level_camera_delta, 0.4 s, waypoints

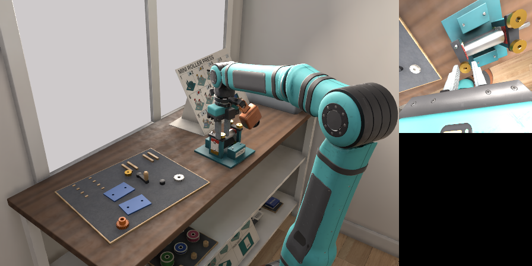R 92 625 1155, 0 100 0, 79 0 62, 29. Camera 740, 1 47 88, 100 -2 0

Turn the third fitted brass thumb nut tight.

R500501501500466500500
